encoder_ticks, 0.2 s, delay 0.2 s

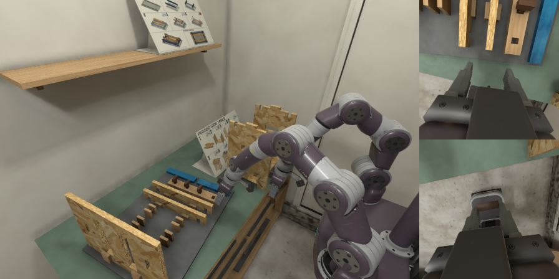R joints -22 -1 47 105 -6 23 27, 364 -79 950, 11 0 -99, 0 -100 0, 39. L joints -14 33 18 91 -18 22 36, 540 94 950, 30 5 -95, 11 -99 -1, 62. Torso joints 726. Base. Camera 159 678 1678, 52 -68 -52, -79 -61 0
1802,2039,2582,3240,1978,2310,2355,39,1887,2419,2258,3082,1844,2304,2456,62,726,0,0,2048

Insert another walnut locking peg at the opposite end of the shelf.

1801,2041,2581,3240,1979,2317,2355,29,1840,2591,2191,2837,1785,2388,2564,62,726,0,0,2048
